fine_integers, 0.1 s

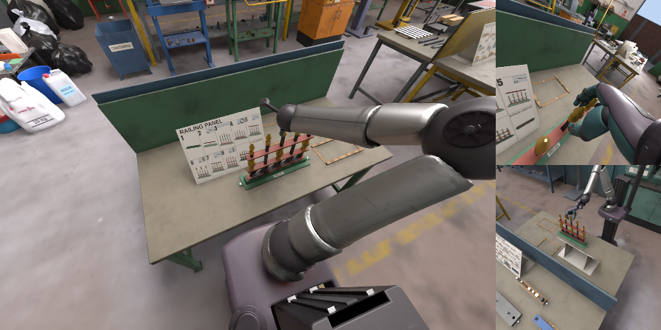R 483 -187 316, 24 3 -97, 57 -81 12, 36, tips 15 21 124, 23 73 126, 6 73 125, -10 41 66, -22 39 60. Base. Head -18 55. Camera 10 130 843, 54 -18 -82, -31 -95 0
48319,-18708,31631,29209,9395,3744,3644,1472,2129,12437,2331,7284,12579,602,7264,12541,-999,4051,6601,-2162,3934,5958,0,0,0,-3157,9597

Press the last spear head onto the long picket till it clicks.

48198,-18668,31925,29204,9394,3754,3850,1479,2008,12438,2331,7383,12577,600,7404,12540,-1000,4055,6619,-2141,3934,5960,16,12,0,-3163,9596
